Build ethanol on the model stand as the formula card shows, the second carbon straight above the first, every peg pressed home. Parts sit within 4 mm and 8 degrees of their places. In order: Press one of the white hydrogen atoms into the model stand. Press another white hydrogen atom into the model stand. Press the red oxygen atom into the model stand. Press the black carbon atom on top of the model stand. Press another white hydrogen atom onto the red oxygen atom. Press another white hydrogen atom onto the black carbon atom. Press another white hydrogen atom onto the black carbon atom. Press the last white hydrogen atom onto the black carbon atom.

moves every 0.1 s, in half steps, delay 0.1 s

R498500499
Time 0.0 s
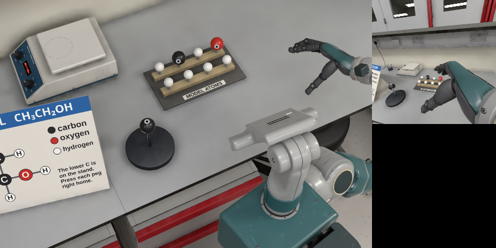C556 R568798492424565499469465588096t515488623i521606624m504606625r487607622l472604602e639846438

hold
Ri501500500r500489501l500498501
Ri502500500m501500500r500458494l502476507
Ri502500500m502500500r502437467l506446496
R497498497m502500500r503450448l507440468
Rl505463455
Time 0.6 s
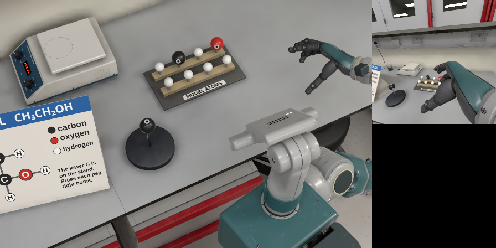C556 R568798492424565499469465589096t515488623i523605624m505606625r489549602l476561605e639846438

Rl501490465
Rl500500486
Rr500501495l500501494
hold
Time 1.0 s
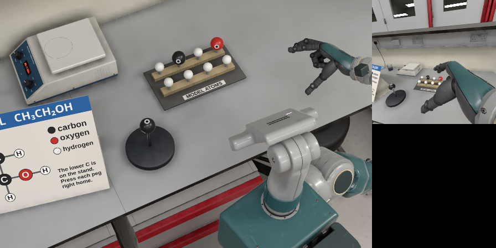C556 R567798492424565499469465589096t515488623i523606624m506606625r490539570l478538562e639846438

R494498495498498504500
R486494492494494508500
R477488488486488516500
R471482482481484522500
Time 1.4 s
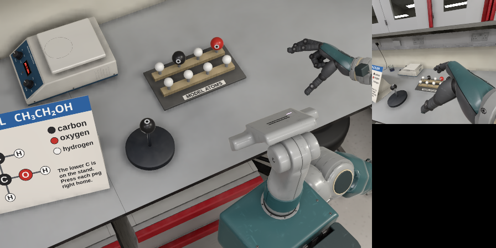C556 R566797491422562496468466589096t515488623i523606624m506606625r490540566l479539560e639846439

R466478478476480529500e497502503
R464470473470476533500e498502504
R463462470463472538500e497502507
R466454469456468544500e491506511
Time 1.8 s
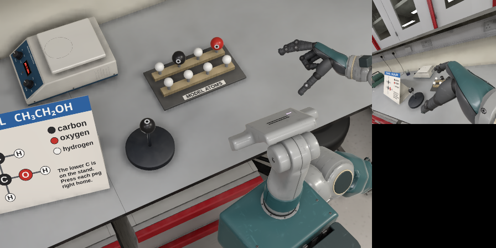C556 R559791486413542474461475589096t515488623i523606624m506606625r490540566l479539560e638846441

R470446473447466549500e491506511
R479436479438462551500e492504514
R490430489429460551500e492504514
R499428502422458552500e489506515
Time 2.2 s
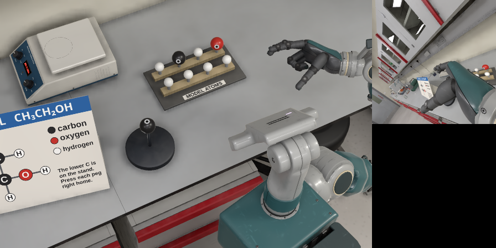C556 R554778480417497445445493583096t515488623i523606624m506606625r490540566l479539560e637846444

R509428519415456552500e487508514
R517432540408454553500e486506516
R522442563401452550500e486506516
R522458587395448547500e488506517
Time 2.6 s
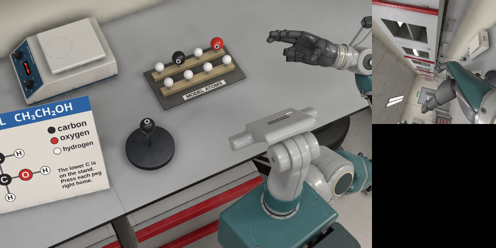C556 R557762486448436444421512560096t515488623i523606624m506606625r490540566l479539560e635847447

R520476608392446546500e488504517
R513500627388446544500e488502517
R504526638384448542500e489502515
R494552644383448540500e491500516
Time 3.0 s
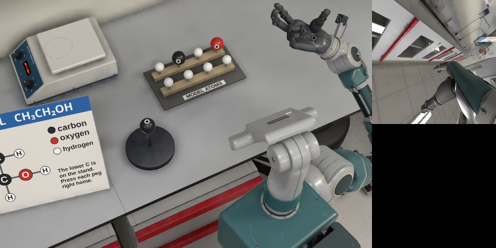C556 R563757511487401497402512515096t515488623i523606624m506606625r490540566l479539560e632847451

R482580643382448537500e491500516
R468604635383450535500e493498516
R456624618385452532500e493496515
R448636597390454530500e496494514
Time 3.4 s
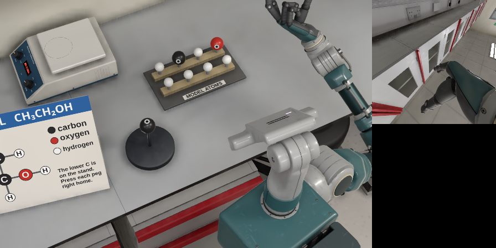C556 R559776542499427569404483480096t515488623i523606624m506606625r490540566l479539560e630847455

R445642574393458529500e497494512
R442644551398462527500e497494512
R441640528404466523500
R445630510412470520500
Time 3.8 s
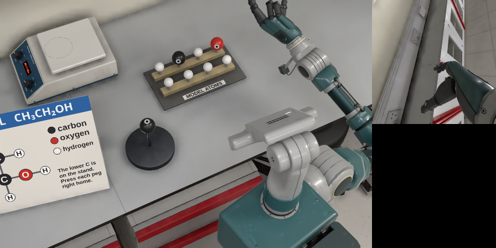C556 R546807558482489598417448479096t515488623i523606624m506606625r490540566l479539560e628847457

R450618495419474518500e502490510
R456604487429478516500e500492509
R461588480437482513500
R467570476448484509500
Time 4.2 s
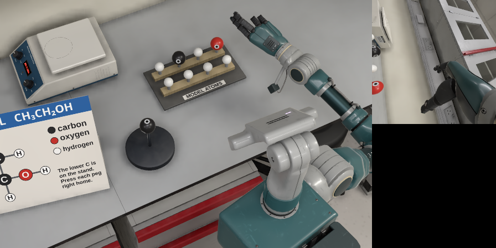C556 R536833557464536586427432498096t515488623i523606624m506606625r490540566l479539560e627847459

R474556475457488507500
R480540480469492506500
R485526484480494504500
R492510490490496502500
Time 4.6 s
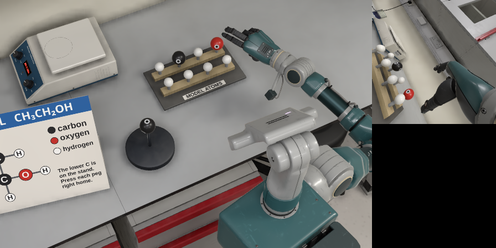C556 R531844552455556570431429512096t515488623i523606624m506606625r490540566l479539560e627846460

hold
hold
hold
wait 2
R496494494
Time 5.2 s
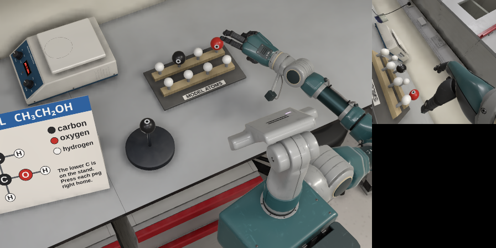C556 R530845552454557568431429513096t515488623i523606624m506606625r490540566l479539560e628845460

R497494492
hold
hold
hold
R496510500t500503501i500494501m500497500
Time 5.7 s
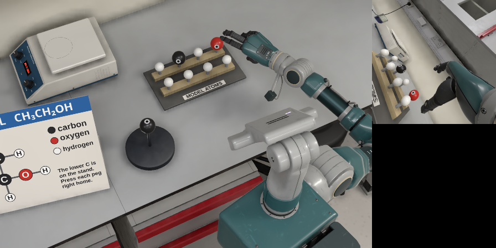C556 R530845551454557568431429513096t515488623i523606624m506606625r490540566l479539560e627846460

R494522504t500508501i500489501m500492500
R495530506t500512501i500486501m500488500e491510500
R495528506t500511500i501488500m500488500e481528494
R493528506t500511500i501489500m500488500
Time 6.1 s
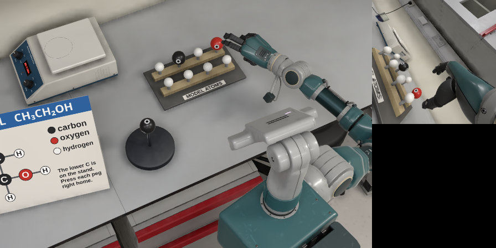C556 R530851553454557568431429513077t515500624i523590626m506594625r490540566l479539560e626848460

R491526505t500512500i500489500m500488500
R493526506t500514500i500489500m500488500
R494524504t500512500i500495500m500489500
R496522505500502500500t500503500i500496500m500495500
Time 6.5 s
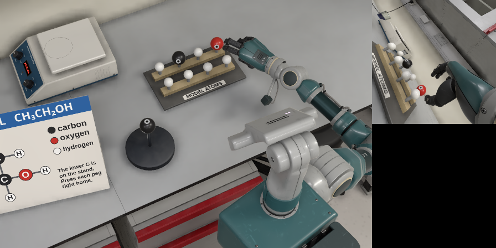C556 R528856555454557568431429513048t515515624i524578626m506579625r490540566l479539560e621853459

R496520505t500502500m500496500
R495520506m500499500
R496522505t500506499i500496499m500496499r500500498l500500498
R496520505t499500500i500499500m500499500r500500499l501500500
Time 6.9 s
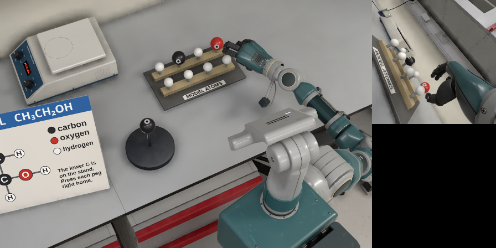C556 R527861557454557568431429514043t515518624i524575625m506575625r490540566l478539559e617857458

R496518505t500501500i500501500r500500501
R494516504i500502500r500500501l500500501
R495516502
R495514502
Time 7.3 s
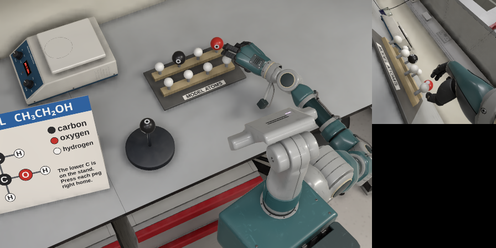C556 R526865558454558568431429513042t515518624i524575625m506575625r490540566l479539560e613861457

R498512504
R497512503
R497512503
R497510503
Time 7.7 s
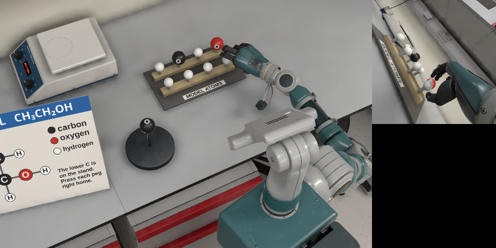C556 R525868559454558568431429513042t515518624i524576625m506575625r490540566l479539560e610863456

R497508501t500503500i500498500m500497500
R498504499t500505500i500496500m500495500
R499502497i500496500m500495500
R499500497t500504500i500496500m500495500
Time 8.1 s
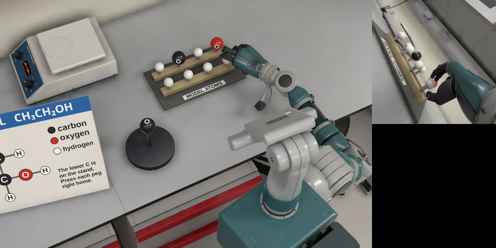C556 R525869560454557568431429513034t515522624i524572625m506571625r490540566l479539560e608864456

Rt500504500i500496500m500495500
Ri500496500m500495500
Rt500504500i500496500m500495500
Rt500504500i500501500m500495500
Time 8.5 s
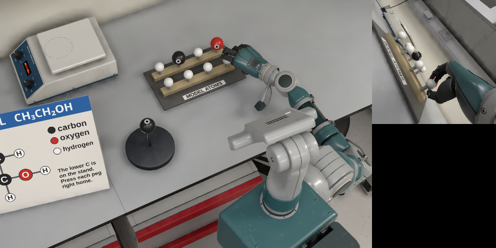C556 R525869560454557568431429513025t515526624i524568625m506565626r490540566l479539560e608864456

Rt500504500m501500500
Rt500501500i500499500m500499499
Rt500504499i500496500m500496498r500500499l500500499
R499490497t500504499m500494498r500500497l501500497
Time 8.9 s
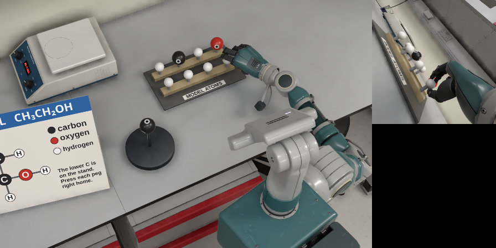C556 R525869560454557568431429513023t515528624i524568625m506565625r490540566l478539559e608864456

R499482497t500506498i499496499e513486510
R499468497t500507498r500500497l501501497
R500456496t501508498i499496499m500496499r500500497
R498446495r500500497l500500498
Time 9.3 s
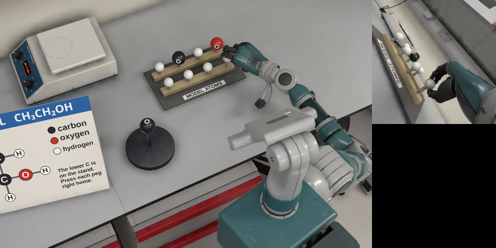C556 R525864560454558568431429514021t515529624i523567625m507563625r490540562l479540556e612860459

R498444495t501508498r500500497l500500498
R497460497t500509498i500495499r500500497l500500498
Rm499496498l500501498
Rr500501498l500501498
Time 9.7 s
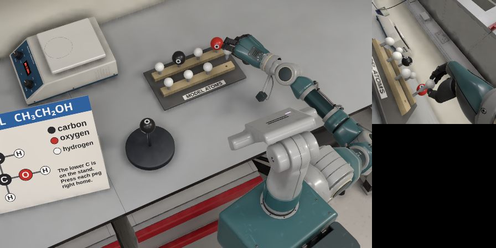C556 R525857560455558568431429514021t515529624i524567625m506562625r491540559l479540553e617854462

R498498495l500501498
Rm500496499r499501498
Rt501508498i499496499m500497499r499501499l500501499
R497484497496494500500t501507498r499502499
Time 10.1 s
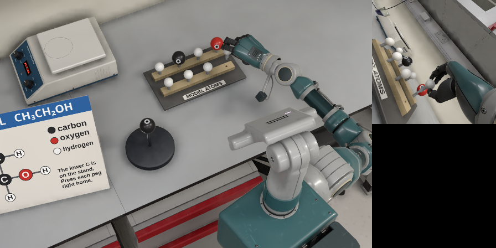C556 R525857560455557568431429514021t515529624i524567625m506562625r490541557l478542551e617854462

R492462494485486500500t500506499m500498500
R478446490475480497500r500501501l501499501
R459450484465478495500t500505499i500497500
R436462476457478494500l500499502
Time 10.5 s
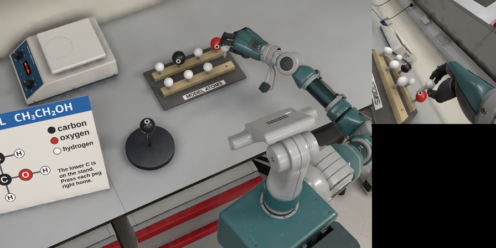C556 R521850558448568553428432516021t515528624i524567625m506562626r490542557l479541552e618845470

R418476468450478493500t501506499r500500501
R406490460447480491500i499497499l500500501
R399502457445482491500t501508498i499495498m500496498
R396510453445484491500t500509498m500496499r500500499l501500499
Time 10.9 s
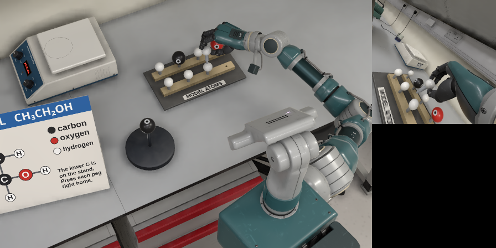C556 R503848550448583518421445528021t515528624i524567625m506562625r490542558l478541553e606839482

R395516451446486489500i499495499
R399518448446486489500
R403520448447488487500
R408522446445490486500
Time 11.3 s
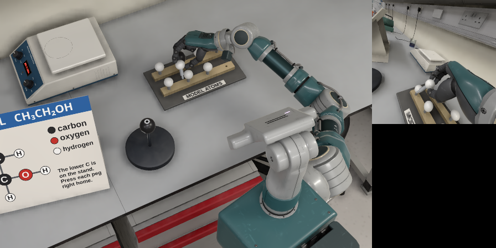C556 R483852539455587480414464537020t515529624i524567626m506562626r490542557l479541552e586839488

R413524445445490486500
R420524444445490486500
R427524443447492485500
R436522443447492485500
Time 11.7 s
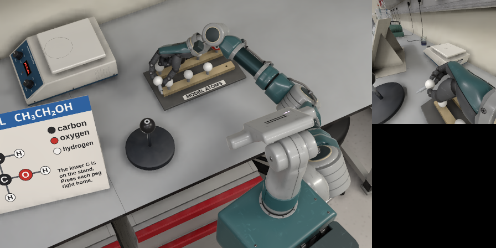C556 R467856527466577446409489541020t515529624i524567626m506562626r490542557l479541552e566837490

R446520440449492486500
R455516445451492487500
R466514449457492487500
R476512456464492488500
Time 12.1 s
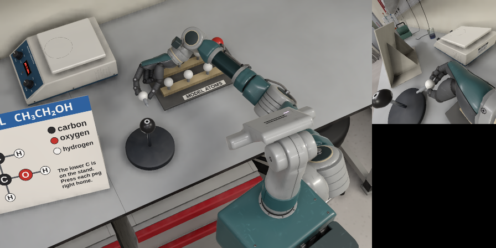C556 R458859515477557421407511535020t515529624i524567626m506562626r490542557l479541552e552836488

R484508462471494491500
R490504469476496494500
R494504475481496494500
R496502480485496495500
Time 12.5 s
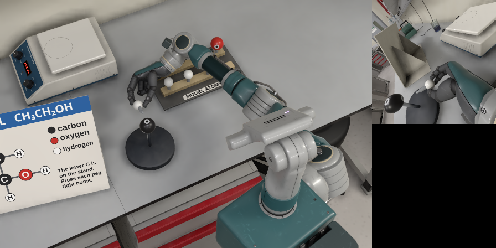C556 R455860509482543411407522529020t515529624i524567626m506562626r490542557l479541552e546835486

R497500483488496497500
R499498488
R501498494498500499500
hold
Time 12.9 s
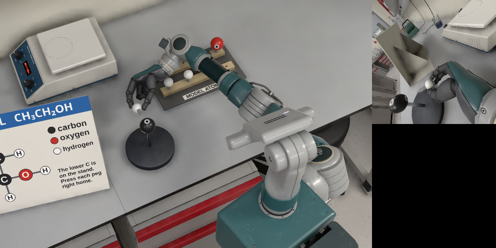C556 R455860507485538409407525526020t515529624i524567626m506562626r490542557l479541552e544835486

hold
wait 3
R502500495
hold
hold
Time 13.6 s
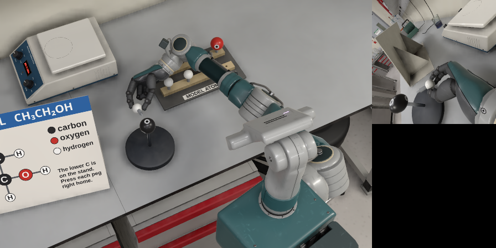C556 R455861507484538409407525526020t515529624i524567626m506562626r490542557l479541552e544835486

hold
R504494486502500501500t501510497i499494498m500496498e514502504
R506490476504500502500t502516496i499491498m500493497
R509488471t502520494i499489497m500491496
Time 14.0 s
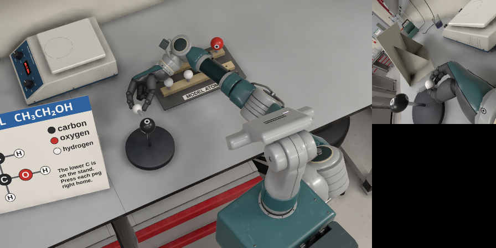C556 R456860505484539409407524527020t515529624i524566625m506561625r490542557l479541552e548837486

R507490470504500502500t502516496i499491498m500493498r500501499l500501499
R507490475t501515496m500494498
R506494481t501513496i498492498r500501499
R507494485t501512497i499493498m500495498
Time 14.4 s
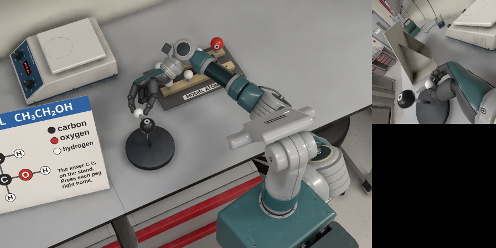C556 R457858501484540410407523527019t515529624i524566626m506561626r490543557l478542551e553840486

R505494485t501514496i499492498
R507492484t502521493i498488497m500491496
R507494484t502523492i498487496m500490495
R506496487t503524492i498486496m500489495
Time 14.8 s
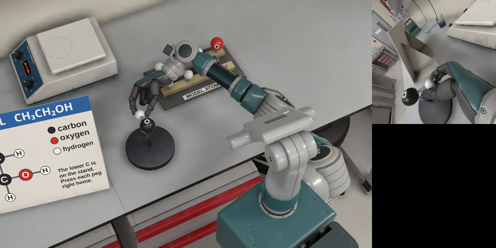C556 R458857498484540410407523527019t515530624i524566626m506561626r490543556l478542551e556842486

R502496490
R507492484
R512490473t502525491m499488495
R512490473500498500500t503527489i497483494m499485493
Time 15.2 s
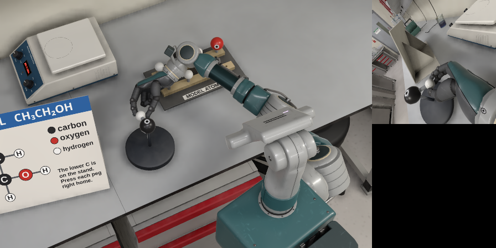C556 R459857497483540410407523528018t515533624i525568626m507563626r490543556l478542551e558843486

Rt504527489i496479493m499482492
Rt504528488i496477492m499481491r500500499
R502498481
R499502488
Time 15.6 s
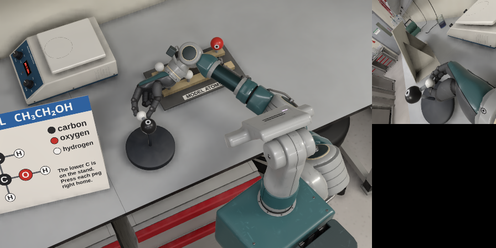C556 R460856496482540410407523529017t515533624i525568626m507563626r490543556l478542551e560844486

R495504498
R492506503
R492502503
R494502504
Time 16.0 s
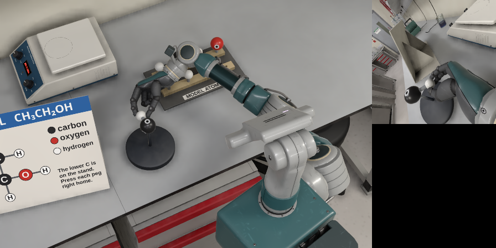C556 R459857497484540410407523527017t515531624i524566626m507561626r490543556l478542551e556842486

R495502502t504531487i497480493m499484492
hold
hold
hold
Rt502517495i498491498m499493497
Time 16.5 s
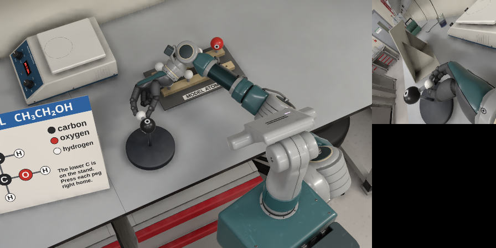C556 R459857498485540410406523526018t516530625i525565625m507560625r490543556l478542551e555842486

Rt500501500i500501500m500501500
Rt500499500
Rt500500499i500502499m500503500
Rt500500499i500503500m500503500
Rt500500499i500504500m500504500
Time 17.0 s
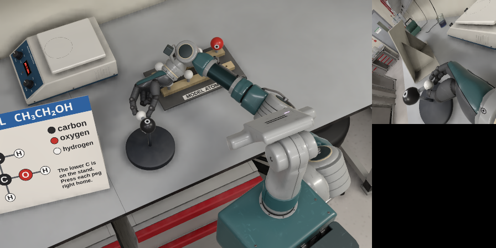C556 R458857498484540410406523527023t516526625i525567625m507562625r490543556l478542551e555842486

Rt499495499i499507500m500509500r500498504l500498502
Ri499504500r500499503l501497503
Rt499497500i499500500r500498507l500499504
Rt499500500l500499503
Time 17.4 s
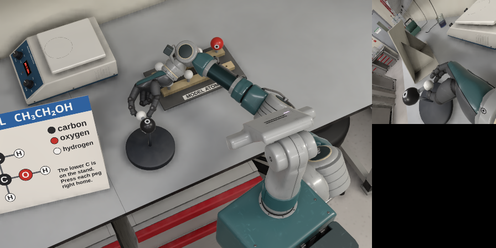C556 R458857498484540410406523527035t515521624i525573625m507570625r490542559l479539553e555842486

R499496506t500497500i499503500m500505500r500500504
R497494525r500500502l500500502
R498492543505502502500r500500502l501500502
R500490548516506507500
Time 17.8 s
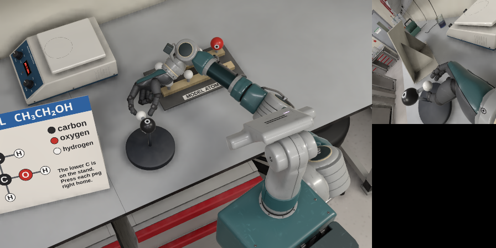C556 R458857502484540410407523527041t515519624i524575625m507575625r490541564l478539557e552839487

R513484550529510513500l500500502
R529478553541514516500r500500501l500500502
R551476558549516518500
R565474560553520519500e599508509
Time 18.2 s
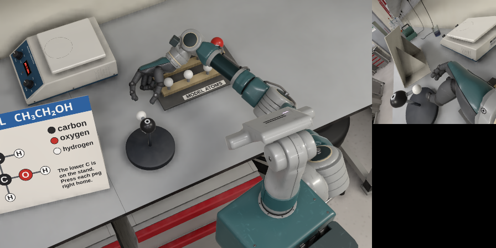C556 R461854513474556422407508537042t515518624i523575625m507576625r490541566l478539559e561838489

R579474558555522518500
R589474555556522517500
R593478551557522515500
R591484546556522512500
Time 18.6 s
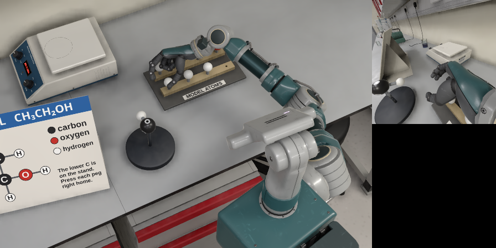C556 R477850527456576453414480548042t515518624i523575625m507576625r490541566l479539559e584840488

R586492539556522508500
R577498534557522506500
R559508529553520504500
R543516522549518504500
